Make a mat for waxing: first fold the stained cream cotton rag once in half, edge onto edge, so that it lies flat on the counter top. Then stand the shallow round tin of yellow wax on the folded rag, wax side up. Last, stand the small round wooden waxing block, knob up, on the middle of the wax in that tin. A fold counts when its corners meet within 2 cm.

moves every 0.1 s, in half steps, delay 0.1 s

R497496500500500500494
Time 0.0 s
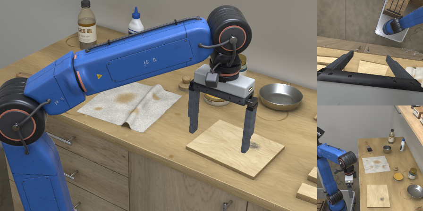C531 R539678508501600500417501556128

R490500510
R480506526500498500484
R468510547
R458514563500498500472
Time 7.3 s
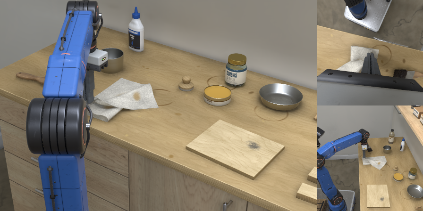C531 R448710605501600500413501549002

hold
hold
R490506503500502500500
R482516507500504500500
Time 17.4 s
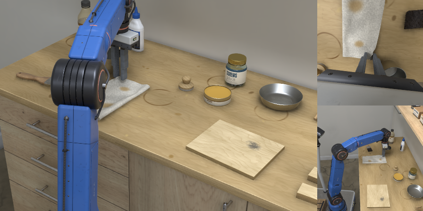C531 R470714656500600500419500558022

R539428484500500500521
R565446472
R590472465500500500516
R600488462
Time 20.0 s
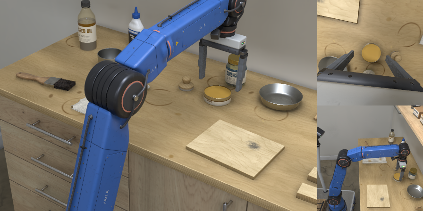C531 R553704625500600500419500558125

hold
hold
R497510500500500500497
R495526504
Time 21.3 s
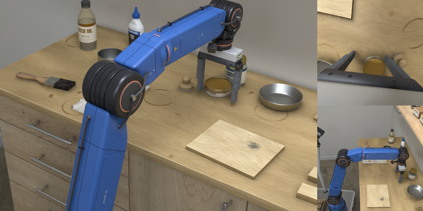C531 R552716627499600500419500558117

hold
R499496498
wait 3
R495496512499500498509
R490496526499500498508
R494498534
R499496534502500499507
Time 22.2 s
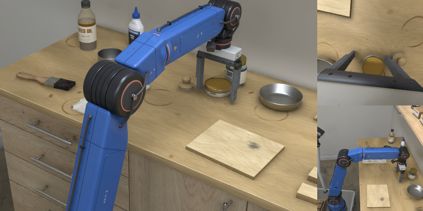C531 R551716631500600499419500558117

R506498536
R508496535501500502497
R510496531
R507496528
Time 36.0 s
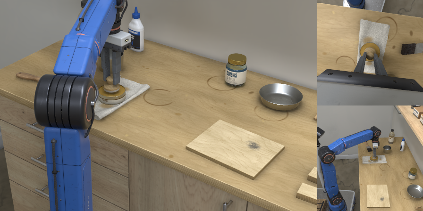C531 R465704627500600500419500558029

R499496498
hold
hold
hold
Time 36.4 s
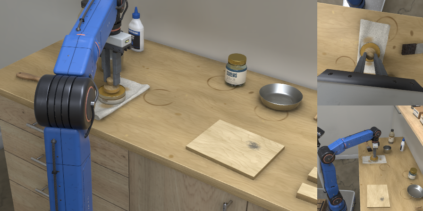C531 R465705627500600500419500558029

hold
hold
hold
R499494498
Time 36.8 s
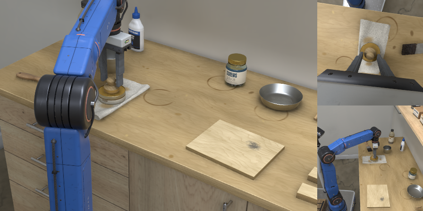C531 R465705627500600500419500558055

R499480498
R499462498
R497442500
R497426500
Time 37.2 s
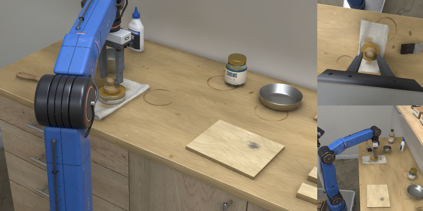C531 R465701627500600500419500558055

R499416498
R499412498
R499418498
R499430498
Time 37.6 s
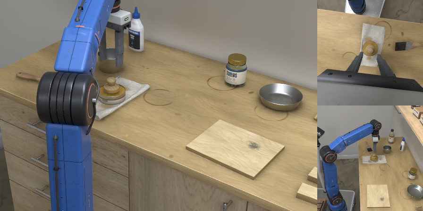C531 R465684627500600500419500558055

R499446498
R499464498
R499482498
R499492498
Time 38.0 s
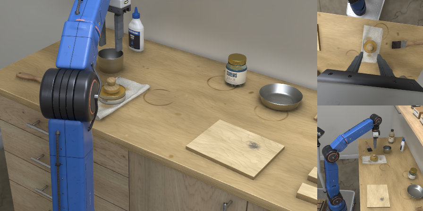C531 R465673627500600500419500558055

hold
hold
hold
hold
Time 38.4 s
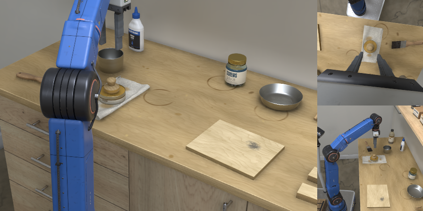C531 R465672627500600500419500558055

hold
hold
hold
hold
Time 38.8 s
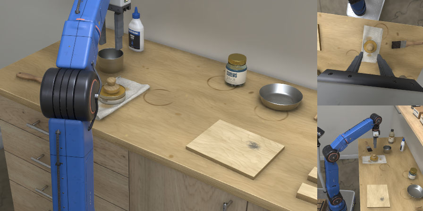C531 R465672627500600500419500558055

done
